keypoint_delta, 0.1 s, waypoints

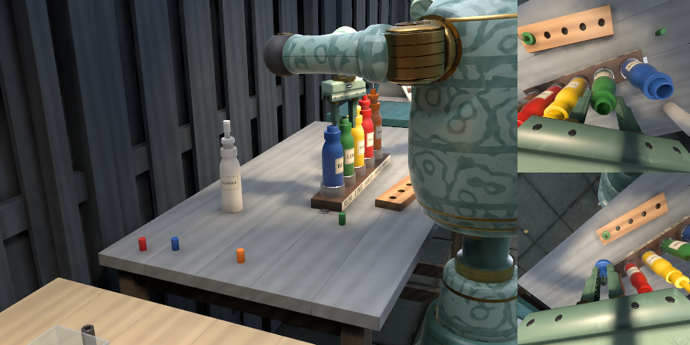R 440 320 1635, 0 100 0, -78 0 -63, 13. L 206 399 1527, 1 100 1, -86 1 -50, 43. Base. Camera 593, -2 32 95, 100 5 0

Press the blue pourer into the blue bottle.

R500500501490501490511501506 L500500500483501489518500510 B500500500
